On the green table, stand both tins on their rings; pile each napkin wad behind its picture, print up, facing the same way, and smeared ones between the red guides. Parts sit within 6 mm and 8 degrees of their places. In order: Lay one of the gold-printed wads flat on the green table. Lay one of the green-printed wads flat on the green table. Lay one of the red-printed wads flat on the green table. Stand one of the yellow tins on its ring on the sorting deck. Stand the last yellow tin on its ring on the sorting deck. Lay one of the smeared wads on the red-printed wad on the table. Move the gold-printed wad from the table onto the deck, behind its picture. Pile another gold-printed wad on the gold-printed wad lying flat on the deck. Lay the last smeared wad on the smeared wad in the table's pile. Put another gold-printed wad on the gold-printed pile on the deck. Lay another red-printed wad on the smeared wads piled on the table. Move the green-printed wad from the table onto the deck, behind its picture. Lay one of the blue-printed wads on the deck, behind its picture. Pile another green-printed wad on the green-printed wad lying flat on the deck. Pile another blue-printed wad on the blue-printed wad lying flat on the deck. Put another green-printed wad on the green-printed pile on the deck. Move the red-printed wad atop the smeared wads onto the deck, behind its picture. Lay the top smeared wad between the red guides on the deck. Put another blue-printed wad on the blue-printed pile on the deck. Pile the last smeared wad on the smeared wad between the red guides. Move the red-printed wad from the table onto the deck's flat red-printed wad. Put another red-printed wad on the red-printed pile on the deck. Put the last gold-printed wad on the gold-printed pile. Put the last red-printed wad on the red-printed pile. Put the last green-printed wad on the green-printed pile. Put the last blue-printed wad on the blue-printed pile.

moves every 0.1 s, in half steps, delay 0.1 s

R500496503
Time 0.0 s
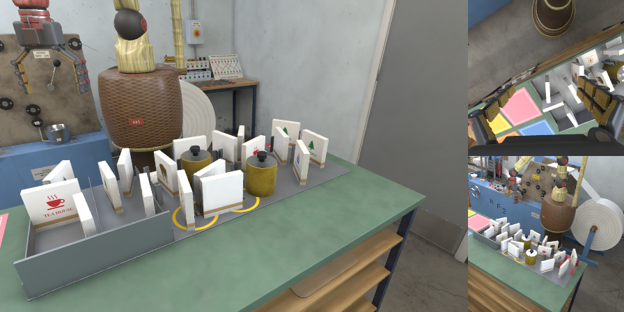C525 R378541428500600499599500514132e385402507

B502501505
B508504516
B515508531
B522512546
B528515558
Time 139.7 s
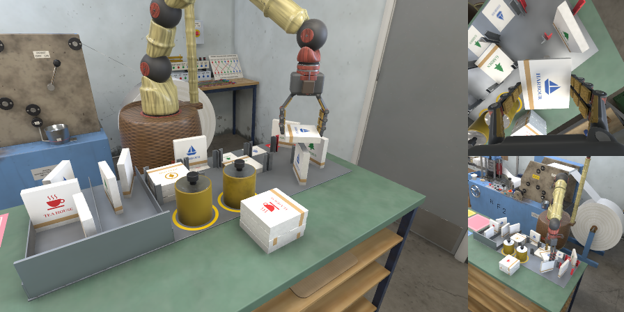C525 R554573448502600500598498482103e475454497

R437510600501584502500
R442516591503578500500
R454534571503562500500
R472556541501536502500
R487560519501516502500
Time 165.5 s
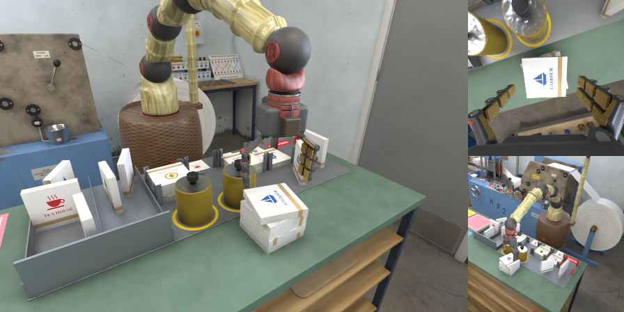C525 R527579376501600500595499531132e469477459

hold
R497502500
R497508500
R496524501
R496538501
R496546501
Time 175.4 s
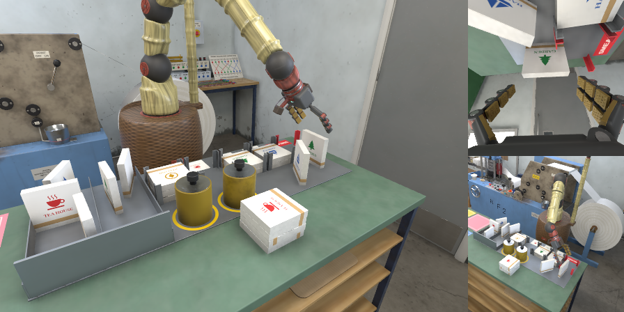C525 R575577471557576530453500588132e468458497

R496508501502498499500
R496526501
R497546500
R499562498
R497570503
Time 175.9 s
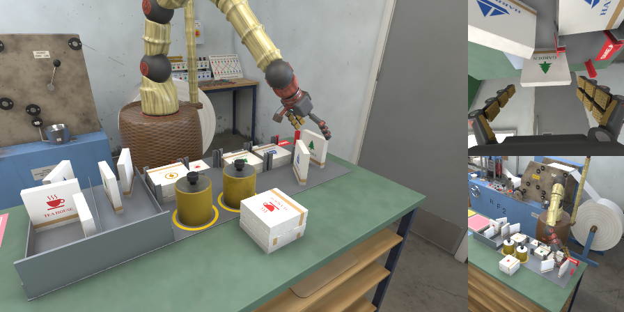C525 R575583471557576531452500588132e471461495

R497564503
R496552501499502498460
R496532501499500498460
R496514501500500500460
R497500500
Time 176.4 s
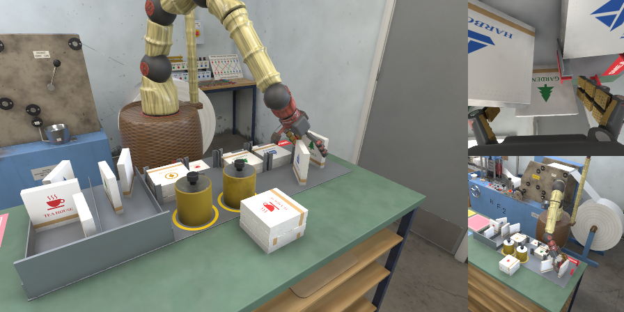C525 R575600471557576531452500588132e476471491

hold
hold
hold
hold
R498496501500500500460
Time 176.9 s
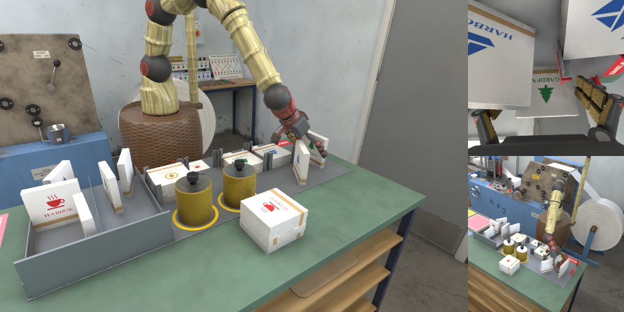C525 R575600471557576531452500588123e476471491

R498496501500500500460
R496498501500500500490
R496498501500500500490
R496498501500500500490
R498492501500500500490
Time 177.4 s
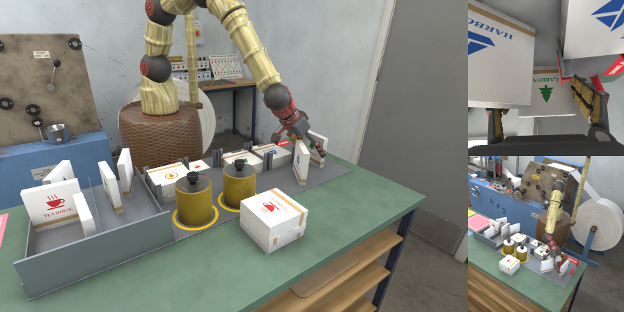C525 R575600471557576531452500588106e476471491

R498482501500500500490
R497454500500500500490
R496424501
R492394499501502504490
R483380498506504511490
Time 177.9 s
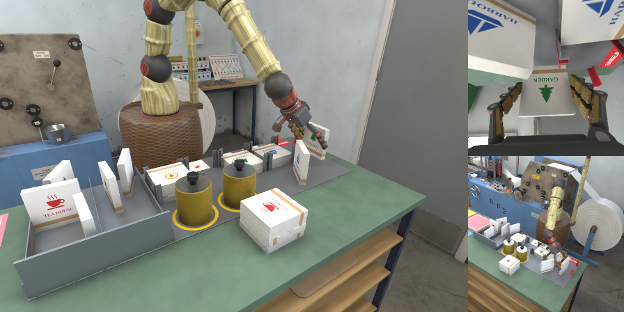C525 R574589471557576531453499588104e473466494

R465386492515512521490
R443406487525522537500
R424424482532532552500
R410442478535538562500
R404478480533540566500
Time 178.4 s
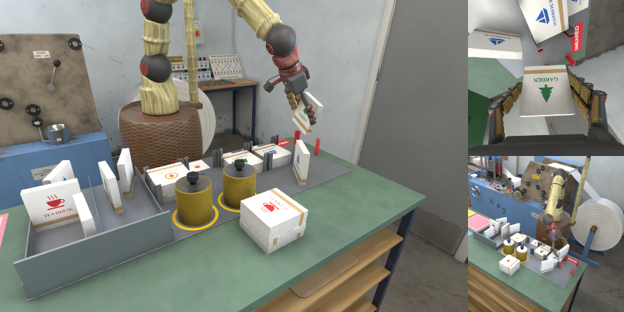C525 R561563468539584537476470592103e463450498

R407510480529540567500
R408538482523540569500
R407550480518540570500
R405554482515540570500
R405554482511540571500
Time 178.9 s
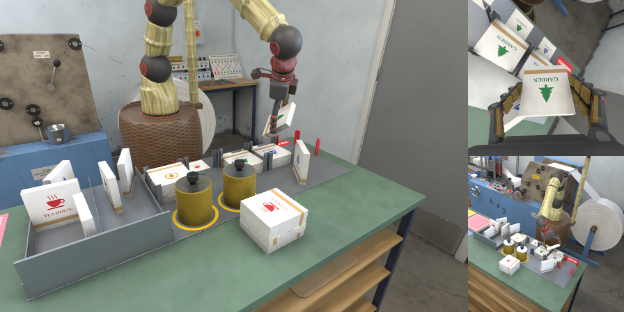C525 R537570463502587549536453581103e467453489

R402558481505540573500
R405558482501538574500
R418548484499532565500
R436536488498524551500
R457522494496514534500
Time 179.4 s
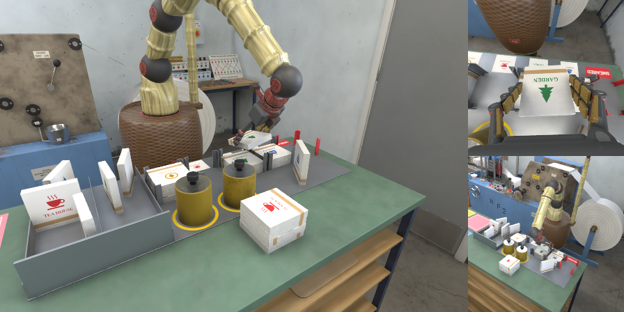C525 R514585458469576558581489558103e475466477

R475510497498506517500
hold
R496498501498500501500
hold
hold
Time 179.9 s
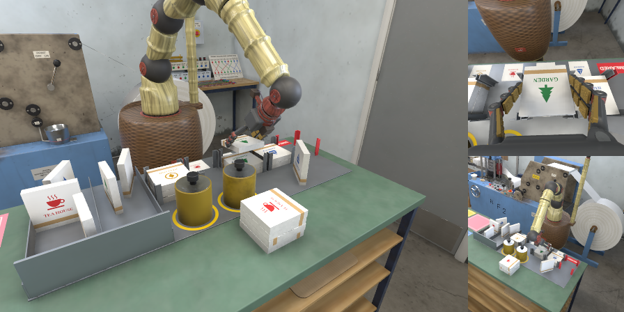C525 R510587457463572558584499554103e477470474

R499502498
R499506498503502500500
R497520500
R497534503
R497540503
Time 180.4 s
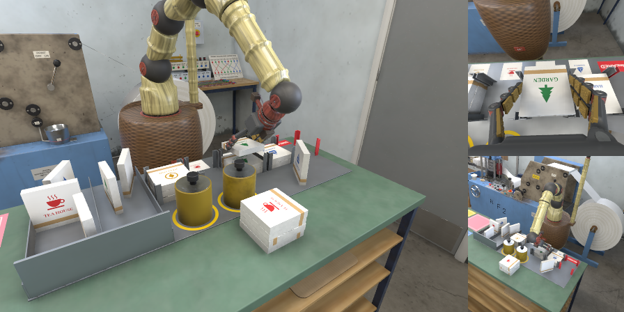C525 R510591457463572559584499554103e478473473

R498538501499500498515
R496526501
R496510501
R497500500
R498498501
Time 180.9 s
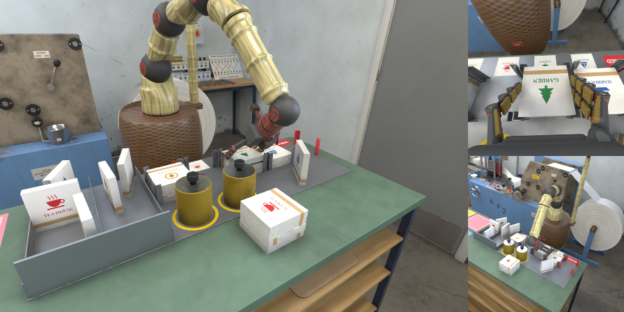C525 R510599457463572559584499554111e480477471

hold
hold
hold
hold
R496486501
R497472500
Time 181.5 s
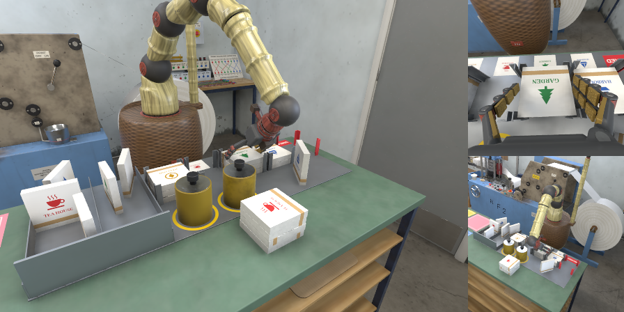C525 R510599457463572559584499554118e480478471

R500446490496500498500
R502428477495500497514
R509430444488500492500
R515448411480500488500
R521460386475500485500
